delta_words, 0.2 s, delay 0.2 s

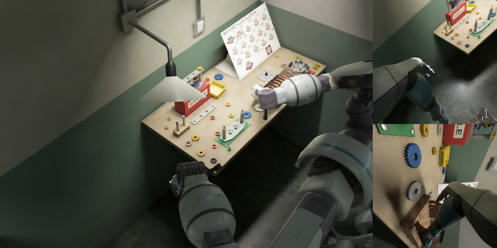R 356 1352 1465, 64 49 59, -72 12 68, 78, tips 21 -9 152, 21 124 154, 8 54 93. L -59 1193 727, 15 97 -20, 57 -25 -78, 119, tips 22 14 152, 30 -130 154, 6 -130 154. Base. Camera 1428, -5 73 68, 100 6 0

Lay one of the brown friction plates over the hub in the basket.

R right 0 close 15t501504502i500494501m500500496 B500500500
